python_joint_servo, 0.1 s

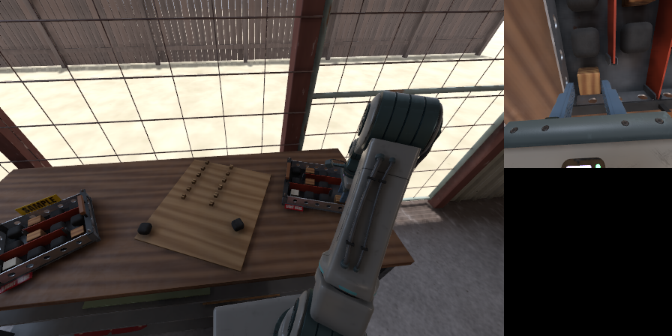R joints 33 35 -2 103 2 43 -106, 485 -288 932, 0 0 -100, 94 -34 0, 39. Torso joints 547. Base. Camera 6 138 1565, 73 -10 -68, -13 -99 0
arm.servo_j([0.568, 0.609, -0.036, 1.790, 0.033, 0.742, -1.850])
arm.gripper.move(0.039)
torso.move(0.547)
base.move(0.000, 0.000, 0.000)

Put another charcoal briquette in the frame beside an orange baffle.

arm.servo_j([0.521, 0.524, -0.025, 1.857, 0.022, 0.759, -1.827])
arm.gripper.move(0.054)
